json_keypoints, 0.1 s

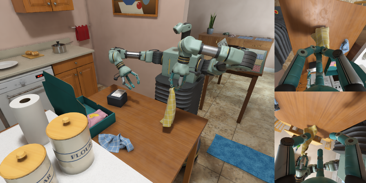R 434 -173 186, 1 69 -72, -100 7 6, 60, tips 0 -38 147, 33 19 147, -33 19 147. L 451 151 273, 16 -7 -99, 80 59 9, 0, tips 0 5 146, 6 -2 144, -8 -9 145. Base. Camera 1215 463 710, -69 -53 -50, -61 80 -1
{"right": {"points": [433.5, -256.0, 272.1, 473.7, -175.4, 183.5, 394.5, -170.1, 188.0], "thumb": [0.0, -37.7, 146.6], "index": [32.7, 18.6, 146.9], "middle": [-33.0, 18.7, 146.8]}, "left": {"points": [432.4, 158.7, 390.8, 459.4, 156.5, 273.4, 443.4, 144.7, 271.7], "thumb": [0.0, 5.2, 146.4], "index": [6.0, -1.8, 144.1], "middle": [-7.6, -8.9, 145.2]}, "base": [0.0, 0.0, 0.000]}

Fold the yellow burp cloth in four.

{"right": {"points": [434.4, -263.3, 260.4, 475.1, -168.2, 187.8, 395.8, -165.0, 191.0], "thumb": [0.0, -37.8, 146.6], "index": [33.3, 18.6, 146.8], "middle": [-33.0, 18.6, 146.7]}, "left": {"points": [429.1, 153.3, 435.6, 471.3, 168.2, 320.7, 432.6, 127.6, 315.1], "thumb": [0.0, -23.9, 124.4], "index": [-24.3, 13.6, 115.3], "middle": [23.6, 13.0, 115.7]}, "base": [0.1, 0.0, 0.000]}
